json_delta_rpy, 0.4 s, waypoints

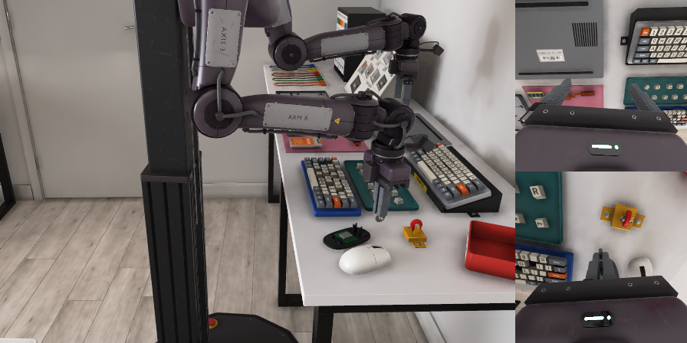R 369 -113 875, -1 0 -100, 38 -92 -1, 6. L 488 373 985, 0 0 -100, 0 -100 0, 110. Base. Camera 180 -1068 1386, -7 91 -41, 100 8 0

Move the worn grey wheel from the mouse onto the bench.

{"right": {"position": {"x": 9.2, "y": 5.2, "z": -23.4}, "rotation": {"roll": 0.0, "pitch": -0.5, "yaw": -2.7}, "grip": 0.06}, "left": {"position": {"x": -1.0, "y": -0.2, "z": 0.7}, "rotation": {"roll": 0.1, "pitch": -0.1, "yaw": 0.0}}, "base": {"forward": 0.1, "left": 0.0, "turn_left": 0.0}}
